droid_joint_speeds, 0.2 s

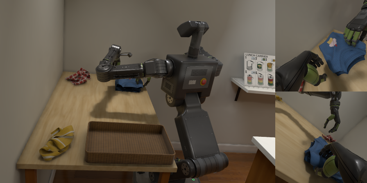R joints 96 22 -122 101 -164 3 -103, 448 93 55, 10 37 -93, 26 89 38, 42, tips 15 18 124, 21 75 125, 4 75 125, -12 75 121, -28 77 109. L joints 56 68 -45 111 76 -70 11, 482 297 144, 0 0 -100, -90 44 0, 31, tips 15 -24 124, 21 -70 125, 4 -70 125, -13 -70 122, -28 -72 109. Torso joints 343. Base. Camera -1130 977 722, 81 -45 -38, -43 -89 13

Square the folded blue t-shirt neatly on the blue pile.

[0.24, -0.19, -0.21, -0.05, 0.15, -0.03, 0.12, 0.64, 0.000, 0.005, 0.000, 0.000, -0.008, 0.000, 0.000, -0.007, 0.000, 0.000, -0.006, 0.000, -0.003, -0.011, 0.000, 0.00, 0.00, 0.00, 0.00, 0.00, 0.00, 0.00, 0.67, 0.000, 0.000, 0.000, 0.000, 0.000, 0.000, 0.000, 0.000, 0.000, 0.000, 0.000, 0.000, 0.000, 0.000, 0.000, 0.000, 0.000, 0.000, 0.00]
